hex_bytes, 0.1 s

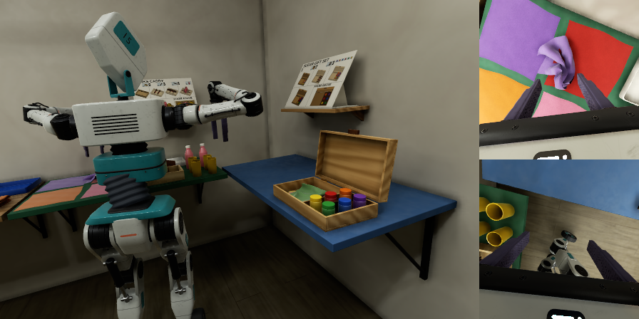R -117 186 1293, 0 100 0, 46 0 -89, 126. L -937 256 1524, -17 98 13, 61 0 79, 78. Base. Camera 1234, -2 23 97, 100 8 0

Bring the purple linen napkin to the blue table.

8008008008008008000407E780B84C7FC7F780D761800800800
